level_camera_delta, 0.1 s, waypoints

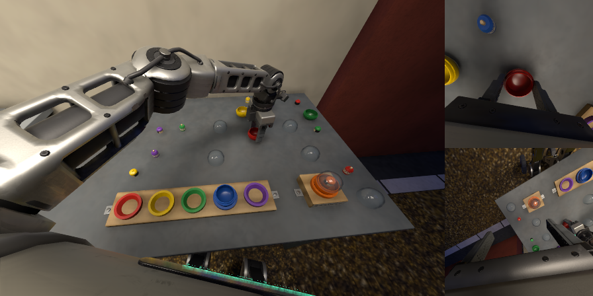R 372 83 155, 0 100 0, -98 0 18, 110. L 128 405 406, 0 100 0, 21 0 -98, 58. Base. Head 10 51. Camera 431, 0 77 63, 100 0 0

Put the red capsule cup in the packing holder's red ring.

R500500501 L490460490500501500496 E499500
